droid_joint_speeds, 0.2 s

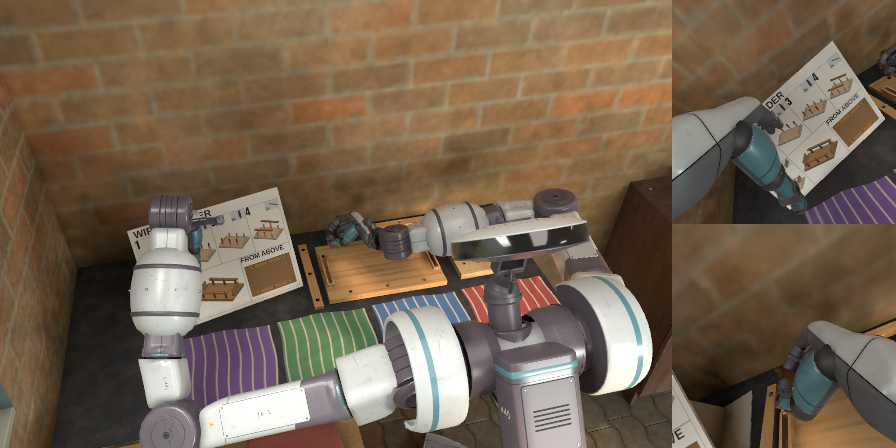R joints 118 22 -98 108 13 -55 155, 783 235 74, 27 83 -48, 95 -30 0, 4, tips 24 40 133, 27 73 134, 9 55 80. L joints 41 75 32 109 78 -93 10, 594 613 247, 0 0 -100, -100 0 0, 119, tips 21 14 152, 30 -130 154, 6 -130 154. Torso joints 285. Base. Camera -582 509 1261, 76 -17 -63, -22 -97 -1

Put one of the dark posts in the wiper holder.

[-0.14, 0.01, 0.12, -0.01, -0.03, -0.02, -0.13, 1.00, 0.000, 0.000, 0.000, 0.000, 0.000, 0.000, 0.000, 0.000, 0.000, 0.01, 0.01, 0.00, 0.00, 0.01, 0.00, 0.00, 0.00, 0.000, 0.000, 0.000, 0.000, 0.000, 0.000, 0.000, 0.000, 0.000, -0.004, 0.000, 0.000, 0.00]
